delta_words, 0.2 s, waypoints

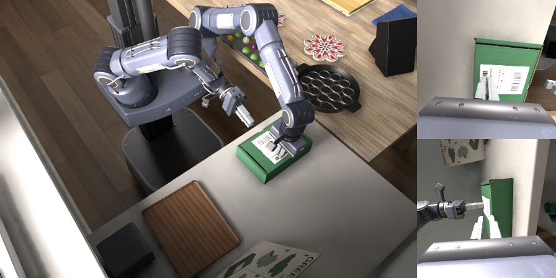R 132 944 736, 57 23 -79, -14 97 18, 12. L 227 955 613, -5 100 7, -60 -9 79, 4. Base. Camera 1034, -1 82 58, 100 1 0

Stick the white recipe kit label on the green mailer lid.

R right 4 down 36 near 5 tipaway 1 tipleft 1 L down 3 tipaway 0 open 3 B500500500
